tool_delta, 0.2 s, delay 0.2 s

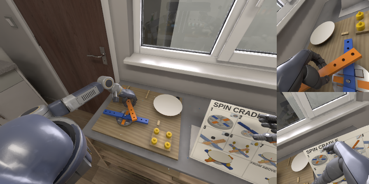R 376 305 173, -57 60 56, 77 14 63, 96, tips 15 -12 123, 21 106 124, 4 106 125, -13 107 122, -28 104 102. L -56 553 472, 0 100 0, -94 1 -34, 24, tips 15 -26 124, 23 -64 126, 6 -65 125, -10 -43 56, -22 -42 51. Base. Head 29 43. Camera 643, 0 68 73, 100 0 0

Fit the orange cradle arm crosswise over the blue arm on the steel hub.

R500500500500500500500 L536532494499500533485t504468488i498519493m499513494r500501500l500500500
